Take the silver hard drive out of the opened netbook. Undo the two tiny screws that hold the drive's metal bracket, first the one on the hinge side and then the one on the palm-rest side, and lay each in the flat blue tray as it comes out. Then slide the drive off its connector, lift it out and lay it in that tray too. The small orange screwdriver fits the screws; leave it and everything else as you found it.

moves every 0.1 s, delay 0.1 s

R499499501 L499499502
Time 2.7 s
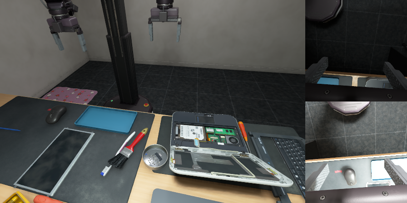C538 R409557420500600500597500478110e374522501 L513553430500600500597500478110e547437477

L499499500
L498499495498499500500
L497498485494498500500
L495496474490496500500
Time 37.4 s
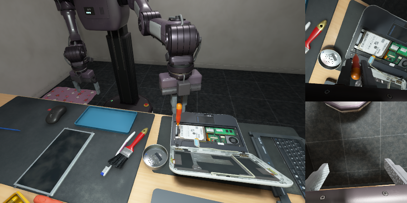C538 R409616420500600500597500478110e374581501 L520582340502600493600498504017e497534432

L499498503501559497500
L499498503501558496500
L499498503501558496500e503484498
L499498503501558496500e500492498
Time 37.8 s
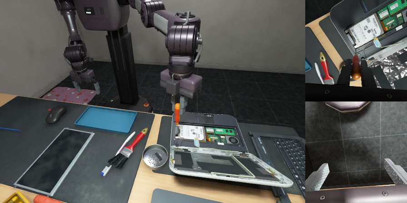C538 R409616420500600500597500478110e374581501 L520582340502600493565494424017e501525431

L498499503501558496500e499497499
L498498503501558496500e498500499
L498498503501558496500e498500499
L498499503501558496500e499499500
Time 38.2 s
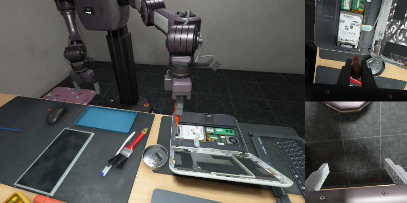C538 R409616420500600500597500478110e374581501 L520582340502600494482494402017e501523430

L498500502500554496500e499499499
L498499503500534498500
L499498503500512499500
L499498503500502500500
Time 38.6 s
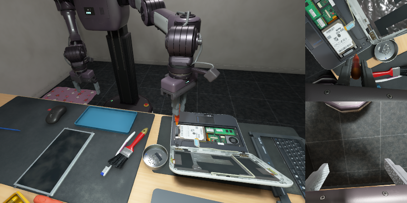C538 R409616420500600500597500478110e374581501 L520582340502600493428497431017e501523430

hold
hold
L498502504e498507501
L499505504500496500500e496512501
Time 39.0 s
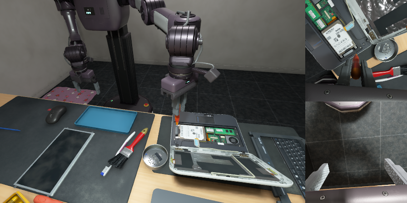C538 R409616420500600500597500478110e374581501 L520582340502600493427497432017e501522430

L499504503499476501500e495516502
L498500503499453503500e492518502
L498500503499443504500
L498500503499441504500
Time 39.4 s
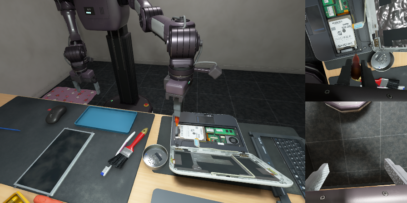C538 R409616420500600500597500478110e374581501 L520584340501600493467494406017e499530431

L498500504499441503500
L498500503499441503500
L498500503499442504500
L498500503498442504500
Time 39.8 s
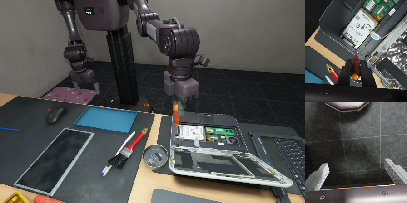C538 R409616420500600500597500478110e374581501 L520584340502600494553493416017e495535432

L498500503498441504500
L499500502499441504500
L499500502499442504500
L499500502499442504500
